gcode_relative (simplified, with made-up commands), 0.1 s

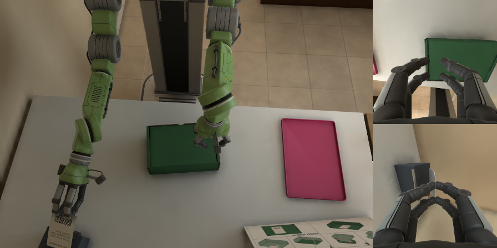R 813 -238 1010, 92 -19 -34, 33 -7 94, 0, tips 18 -4 145, 18 6 145, -18 5 146, -18 -5 145. L 561 177 1024, 0 0 -100, 13 -99 0, 20, tips 19 18 147, 18 -18 147, -18 -18 146, -18 18 146. Base. Camera 939 132 1932, -43 -4 -90, -6 100 -1

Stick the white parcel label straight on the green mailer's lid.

T1 G91 G1 X-17.0 Y16.6 Z3.0 A0.1 B0.1 C1.2 S0.0
T2 G91 G1 X0.0 Y0.0 Z0.0 A0.0 B0.0 C0.0 S4.7
T2 M100 (thumb) 0.0 -6.5 -2.0
T2 M100 (index) 0.0 9.1 -3.0
T2 M100 (middle) 0.0 9.5 -3.0
T2 M100 (ring) 0.0 -9.1 -3.0
